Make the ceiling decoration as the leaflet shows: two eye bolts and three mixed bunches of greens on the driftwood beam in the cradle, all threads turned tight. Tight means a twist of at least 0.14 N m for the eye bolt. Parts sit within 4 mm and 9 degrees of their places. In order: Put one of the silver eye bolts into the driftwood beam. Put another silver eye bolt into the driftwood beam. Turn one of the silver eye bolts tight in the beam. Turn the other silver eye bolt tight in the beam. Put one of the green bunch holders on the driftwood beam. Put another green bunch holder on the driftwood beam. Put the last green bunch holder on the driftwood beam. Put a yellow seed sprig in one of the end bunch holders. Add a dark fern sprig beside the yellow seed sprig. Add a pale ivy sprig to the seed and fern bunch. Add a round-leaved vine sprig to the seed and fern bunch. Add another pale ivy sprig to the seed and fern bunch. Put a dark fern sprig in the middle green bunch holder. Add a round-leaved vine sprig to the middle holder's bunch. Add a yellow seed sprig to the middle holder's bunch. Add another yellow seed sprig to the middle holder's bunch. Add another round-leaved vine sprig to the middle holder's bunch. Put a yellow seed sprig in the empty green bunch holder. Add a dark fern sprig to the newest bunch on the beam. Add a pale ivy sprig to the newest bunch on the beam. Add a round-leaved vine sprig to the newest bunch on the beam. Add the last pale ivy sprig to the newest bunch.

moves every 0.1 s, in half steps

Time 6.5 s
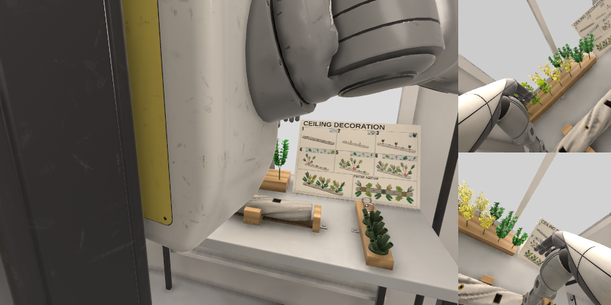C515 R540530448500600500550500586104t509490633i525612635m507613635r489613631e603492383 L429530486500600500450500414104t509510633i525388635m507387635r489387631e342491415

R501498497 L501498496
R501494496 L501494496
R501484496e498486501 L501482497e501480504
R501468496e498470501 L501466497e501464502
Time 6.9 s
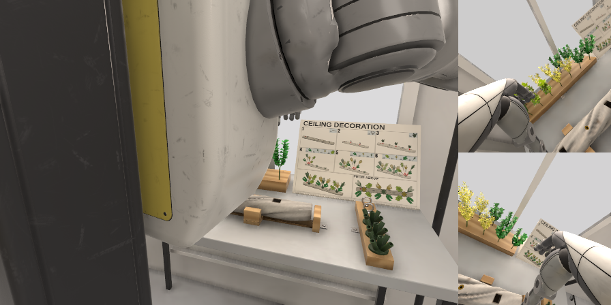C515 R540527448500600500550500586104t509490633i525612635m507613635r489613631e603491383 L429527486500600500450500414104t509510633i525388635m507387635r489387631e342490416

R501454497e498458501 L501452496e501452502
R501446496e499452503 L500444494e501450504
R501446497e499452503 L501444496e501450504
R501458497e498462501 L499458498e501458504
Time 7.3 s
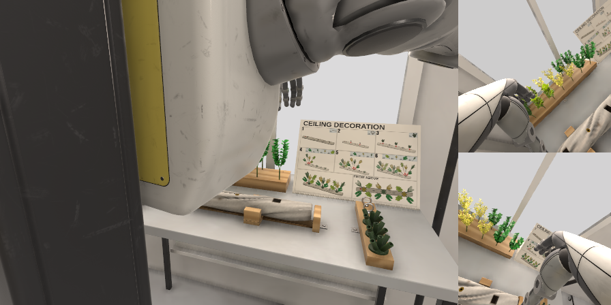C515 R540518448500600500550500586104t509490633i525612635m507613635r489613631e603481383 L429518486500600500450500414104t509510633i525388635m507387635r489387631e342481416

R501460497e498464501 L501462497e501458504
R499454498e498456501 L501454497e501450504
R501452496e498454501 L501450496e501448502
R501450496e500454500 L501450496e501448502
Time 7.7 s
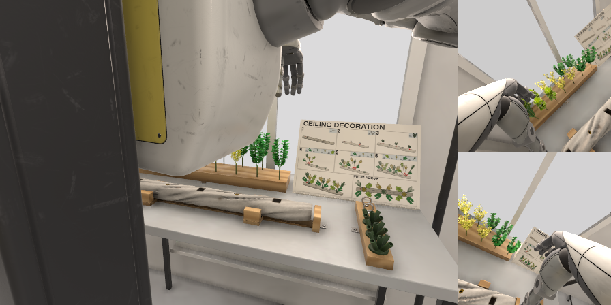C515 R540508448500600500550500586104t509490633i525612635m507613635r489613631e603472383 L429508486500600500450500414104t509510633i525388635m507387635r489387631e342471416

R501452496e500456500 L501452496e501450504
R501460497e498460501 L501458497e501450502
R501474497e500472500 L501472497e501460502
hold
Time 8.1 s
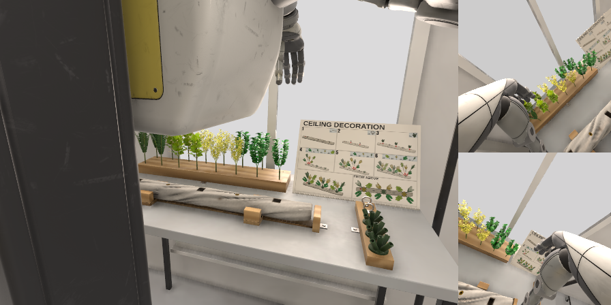C515 R540501448500600500550500586104t509490633i525612635m507613635r489613631e603464383 L429501486500600500450500414104t509510633i525388635m507387635r489387631e342462416

hold
hold
hold
hold
B500501501
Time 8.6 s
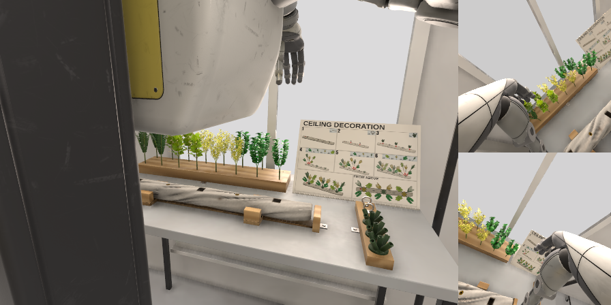C515 R540501448500600500550500586104t509490633i525612635m507613635r489613631e603464383 L429501486500600500450500414104t509510633i525388635m507387635r489387631e342462415

B497509510
B491521525
B485534540
B481544552
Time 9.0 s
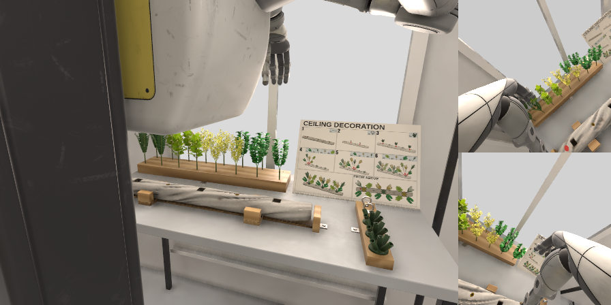C515 R531502452499600500546501589104t509490633i525612635m507613635r489613631e591464393 L418500485499600500454499411104t509510633i525388635m507387635r489387631e328462408

B479549558
B479549558
B481544552
L515492495 B486535542
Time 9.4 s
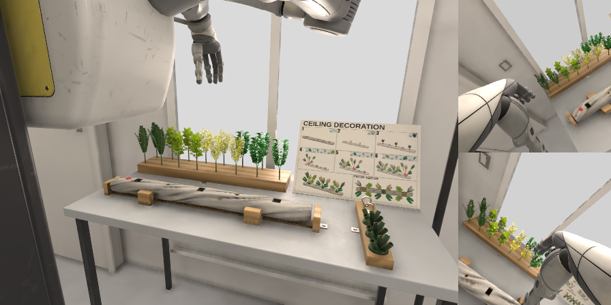C515 R479501463501600500529500596104t509490633i525612635m507613635r489613631e556463413 L362502474501600500471500404104t509510633i525388635m507387635r489387631e295462385

B491522527
hold
hold
hold
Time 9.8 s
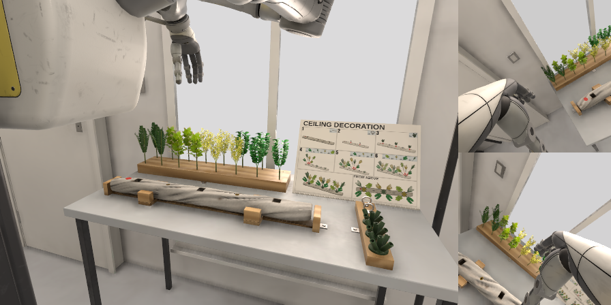C515 R469501463500600500525500597104t509490633i525612635m507613635r489613631e547464418 L351501469500600500475500403104t509510633i525388635m507387635r489387631e287461379

hold
hold
hold
hold
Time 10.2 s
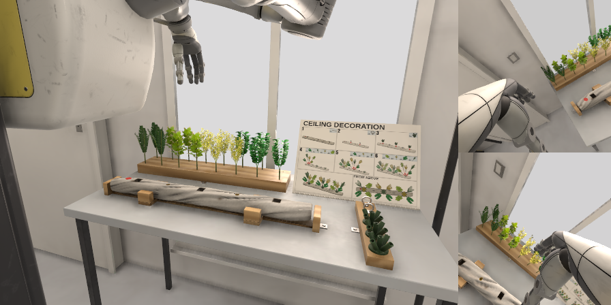C515 R469501464500600500525500597104t509490633i525612635m507613635r489613631e546463418 L351501470500600500475500403104t509510633i525388635m507387635r489387631e287462378

hold
hold
hold
Ri498500500m499490500r500496501 L499498496
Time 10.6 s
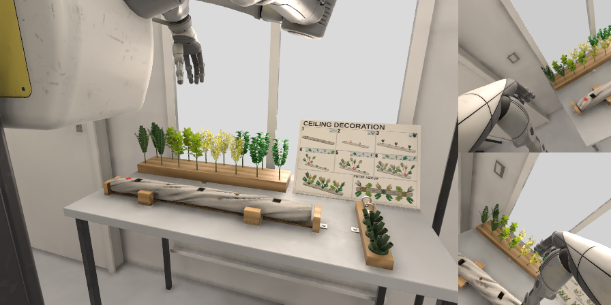C515 R469501464500600500525500597104t509490633i525612635m507613635r489613631e547464418 L351501470500600500475500403104t509510633i525388635m507387635r489387631e287462378

Ri495500500m498463491r499475498
Ri493500500m499441467r499439478
R499498496i494500499m501449450r500437450
Rr502461445
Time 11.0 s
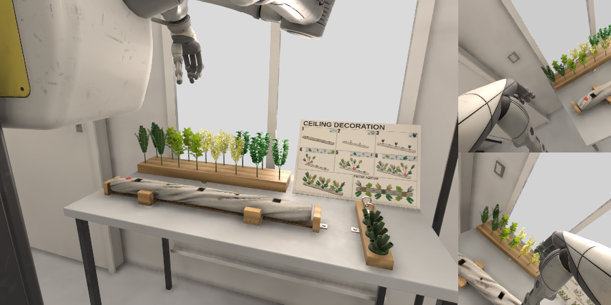C515 R468501464500600500525500597076t509490633i518611635m505554604r488553609e546464418 L350501470500600500475500403104t509510633i525388635m507387635r489387631e287462378

Rm501493481r502490463
Rm501498493r501499489
Rm500500495r500500496
Rm500500496
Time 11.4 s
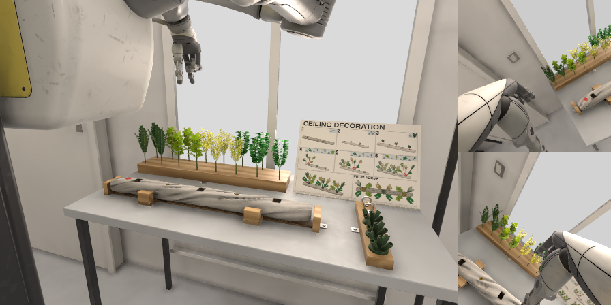C515 R469501464500600500525500597071t509490633i517608636m507547582r489543574e546464418 L351501470500600500475500403104t509510633i525388635m507387635r489387631e287462378

Li498500500m499510500r500504501
R503498497 L503498497i495500500m498537491r499525499
Li493500500m499559467r499561478
Li494500500m501550450r500563450
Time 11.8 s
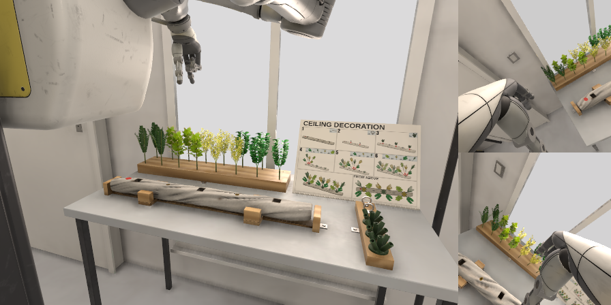C515 R469501464500600500525500597071t509490633i517608636m506547580r489543572e546464418 L351501470500600500475500403093t509510633i521388635m505413631r488404632e287462378

Lm501526460r502539444
Lr502510463
Lm501502493r501501489
Lm501501495r500500496
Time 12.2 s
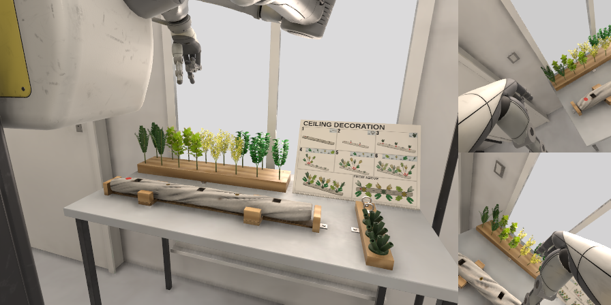C515 R469501464500600500525500597071t509490633i517608636m506547580r489543572e546464418 L351501470500600500475500403074t509510633i517388634m506452585r489457574e287462378

hold
Lm500500498
hold
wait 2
R498502494499502504500
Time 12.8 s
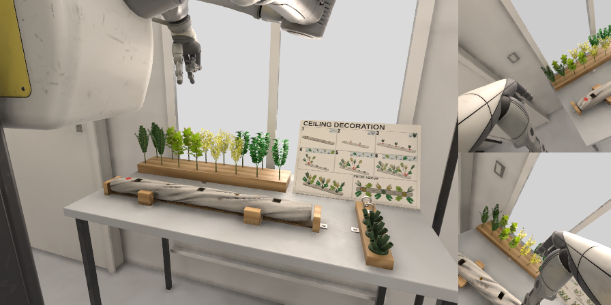C515 R469501464500600500525500597071t509490633i517608636m506547580r489543572e546464418 L351501470500600500475500403074t509510633i517388634m507453580r489457572e287462378

R492510490495504515500e507514495
R485520482489506529500e519524487
R479526476484512544500e529534479
R470528470477518557500e532552472
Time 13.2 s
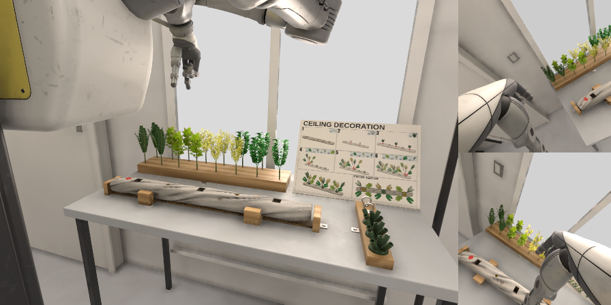C515 R464505460481598493529512595071t509490633i517608636m506547580r489543572e550468416 L351501470500600500475500403074t509510633i517388634m507453580r489457572e287463378

R464522464469526570500e538562463
R461512461461536583500e545568453
R463496462453546595500e551576440
R473474471443556605500e553580426
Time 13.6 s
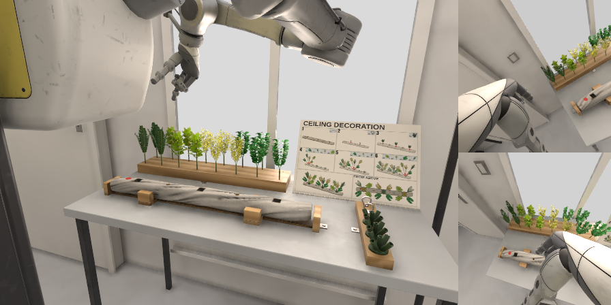C515 R454507453429568482532554578071t509490633i517608636m506547580r489543572e559481407 L351501470500600500475500403074t509510633i517388634m507453580r489457572e287462378

R493454487433566610500e553582416
R525438510424574616500e551582404
R564432537413582621500e549580392
R610438561406588626500e546574382
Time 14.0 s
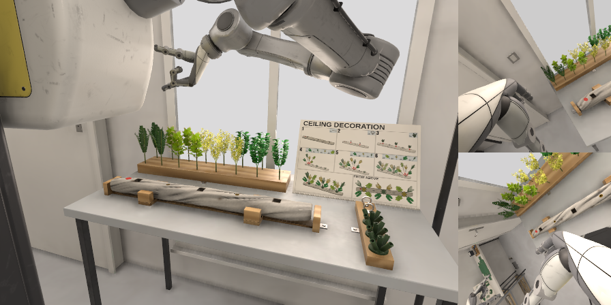C515 R456492456402490515495597525071t509490633i517607636m506547580r489543572e569497388 L351501470500600500475500403074t509510633i517388634m507453580r489457572e287462378

R659460578401592628500e540568374
R704494581398594631500e535558369
R741536570400596632500e529548365
R767578549406598630500
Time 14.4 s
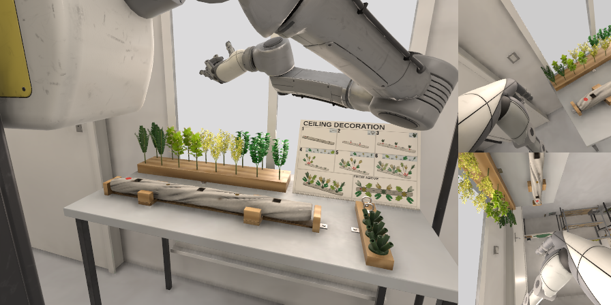C515 R498489476467464587418557493071t509490633i517607636m506547580r489543572e578507361 L351501470500600500475500403074t509510633i517388634m507453580r489457572e287462378

R775614516415600627500
R772642477426602621500
R754658439435602610500
R729662405444600600500
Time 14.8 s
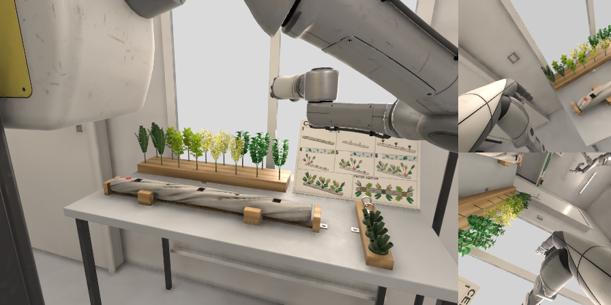C515 R557519474542525587413485547071t509490633i517607636m506547580r489543572e582509336 L351501470500600500475500403074t509510633i517388634m507453580r489457572e287462378

R697654380454598586500e504488409
R665640366459592571500
R633620365467584558500
R602598373473574545500e499484449
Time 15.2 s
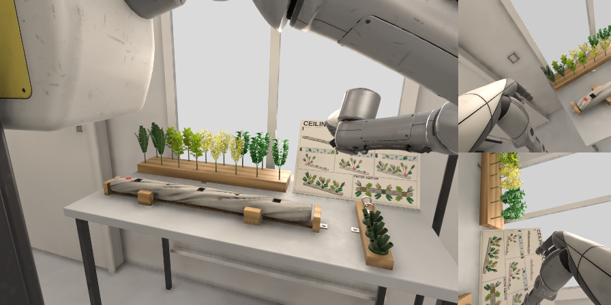C515 R591547450556570544465472589071t509490633i517607636m506547580r489543572e582506318 L351501470500600500475500403074t509510633i517388634m507453580r489457572e287462378

R576576389478562533500e501480461
R552550414485546522500e502484474
R533532442490530514500e501490485
R515514469494516506500
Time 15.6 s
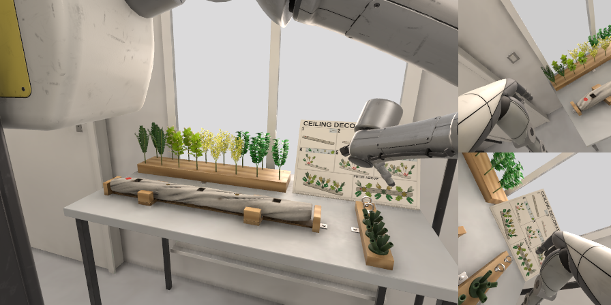C515 R605563427548587511510482598071t509490633i517607636m506547580r489543572e582503311 L351501470500600500475500403074t509510633i517388634m507453580r489457572e287462378

hold
hold
hold
hold
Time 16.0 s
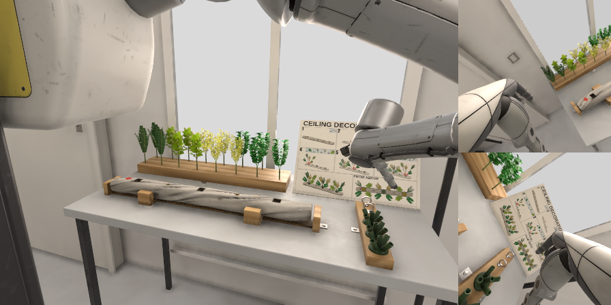C515 R606563425548587509512483598071t509490633i517607636m506547580r489543572e582502311 L351501470500600500475500403074t509510633i517388634m507453580r489457572e287462378

hold
R499498496
hold
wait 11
R501502502t501505501i499500500 L507504502500504500500t501495501i500507501
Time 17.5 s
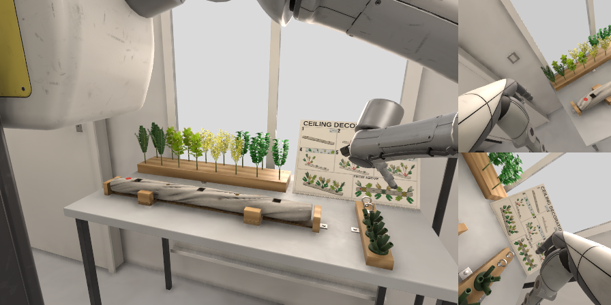C515 R606563425548587509512483598071t509490633i517607636m506547580r489543572e582502311 L351501470500600500475500403074t509510633i517388634m507453580r489457572e287462378

R501506508499502503500t501508501i499497500 L518510509500510500500t501492501i499511501
R503514514497506503500t502510501i500494500 L536522519500520500500t502490501i500512501
R505520520496506506500t502510500i500491499 L552536528500528500500t502490500i500511500
R505522521496506506500t501510500i500491500 L553540530502528499500t502491500i500510500e522430552
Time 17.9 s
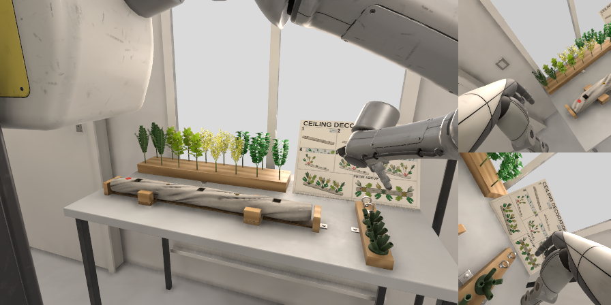C515 R606567429545589505516486598054t511503634i516599636m506547580r489543572e582505315 L360507475499600499460499408053t511497634i517404635m507453580r489457572e289453385

R504522518496506506500t502509500i500491500 L545536527501526497500t502491500i500511500e518486551
R503520516498506505500t502510500i500490500 L543536525501526497500t502491500i500511500e510572554
R502522516498508505500t502510500i500490500 L550544529501532497500t502490500i500511500e514614563
R503528520496508506500t502509500i500490500 L557556535501536497500t502491500i500511500
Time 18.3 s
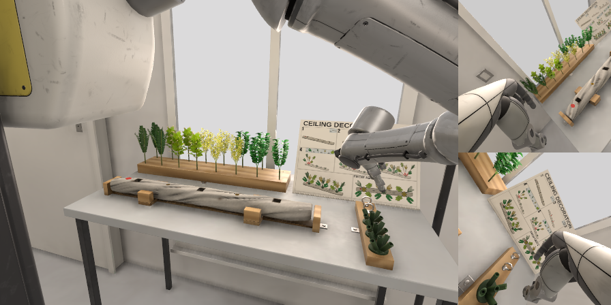C515 R607573433542591500522490597036t513515634i516587636m506547580r489543572e581508321 L370516481500600499442499419035t513486634i517417635m507453580r489457572e292461396

R503532522494508506500t501509500i500490500 L562560538502538499500t502491500i500511500
R505532521494508506500t501508500i500490500 L564562537502538499500t502492500i500511500
R507534519496508506500t501507500i500489500 L561562534502538499500t501492500i500511500
R505534515496508508500t501508500i500489500 L555564531500538500500t501492500i500510500
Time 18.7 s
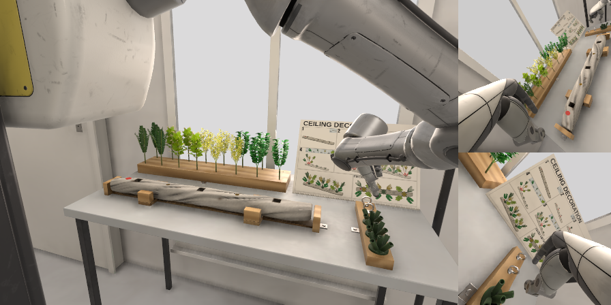C515 R608580437537593494528495596020t514524634i516574636m507547580r489543572e579513329 L383530489500600499421499438018t514476634i517431636m507453580r489457572e300480410

R503532514496508508500t502509500i500493499 L551568531502538499500t501491500i500505500
R502532512496508506500 L547572532502538499500t502490500i500504500
R501530510495508504500t501510498i502487497m500500499r500501498 L543574532502538499500t500499500i500503500
R502526506497506503500t500499500i500499500m500501500r500501500 L540576530502538499500t500490497i502514496m500500498r500499498
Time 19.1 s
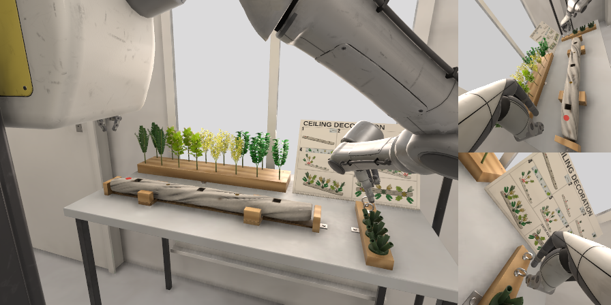C515 R609587439533594489533499594008t516533634i517567635m507547580r489543571e577517336 L392543496500600499409500459007t516467634i517436636m507453580r489457572e311492421

R501522502t500501501i499500501 L537580527502536499500t500499500i500501500m500500501r500499500
R499518498t500507499i500496499m500500499r501500500 L534580524502536499500t501497500i500497500m500500501
R499516496t502522493i503480493m500500496r500500497 L526582519502538499500i499493502m500500501r500500501
R499516496t500501500i500501500m500499500r500499500 L518582515500536500500t500497499i500503499
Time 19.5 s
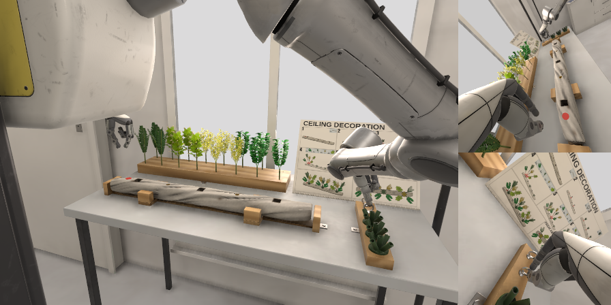C515 R609591440532594488534500594000t517541632i518558633m507547579r490544570e575519337 L399561501500600499401500486003t516465634i517437635m507453581r489456571e324501429

R499516498t499493502i499509503m500500502 L512576511500530500500t501486496i502514495m500500497r500500497
R499520498t498491502i498512503m500500502r500500502 L508566506503522501500t500499501i500498500m500500499r500501500
R500512500t499495501i499506501m500500501 L505542502503512501500t500497499i500501499m500500499r500500499
R499504498t500499500i500501500 L500522500t499504502i499492503m500500502r500500502
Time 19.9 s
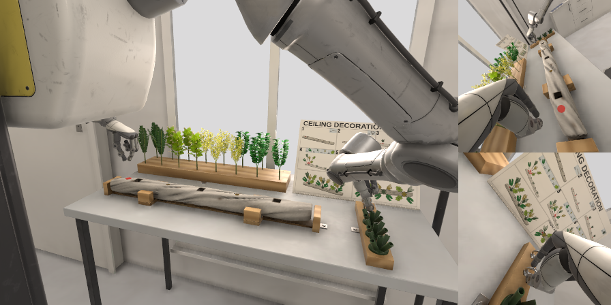C515 R609595440532594488534500594008t516533634i517568636m507547580r489544571e574521338 L401576504500600499400500503000t517459633i518442634m507453579r489456570e334507433

R499500496 Lm500500501
Ri500499500
L497498497i500499500
hold
